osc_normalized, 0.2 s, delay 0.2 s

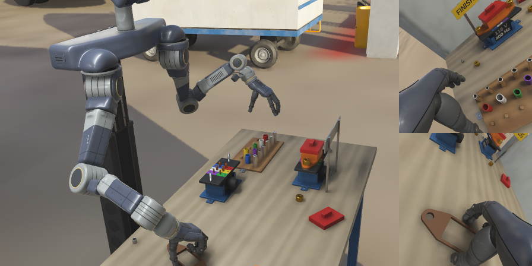R 450 -377 868, 0 0 -100, 38 93 0, 70, tips 15 4 124, 24 89 125, 6 90 125, -10 40 66, -21 39 60. L 374 424 1008, 0 0 -100, -100 0 0, 96, tips 15 12 123, 21 -106 124, 4 -106 125, -13 -107 122, -28 -104 102. Base. Camera 992 -1176 1668, -47 79 -40, 87 48 -7

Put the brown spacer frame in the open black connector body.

[0.003, 0.002, -0.004, 0.000, 0.000, 0.000, -0.41, -0.001, 0.018, 0.000, 0.000, -0.014, 0.000, 0.000, -0.020, 0.003, 0.000, 0.000, 0.000, 0.000, 0.000, 0.000, -0.002, 0.001, 0.001, 0.000, 0.000, 0.000, -1.00, 0.000, 0.000, 0.000, 0.000, 0.000, 0.000, 0.000, 0.000, 0.000, 0.000, 0.000, 0.000, 0.000, 0.000, 0.000, 0.000, 0.000, 0.000]
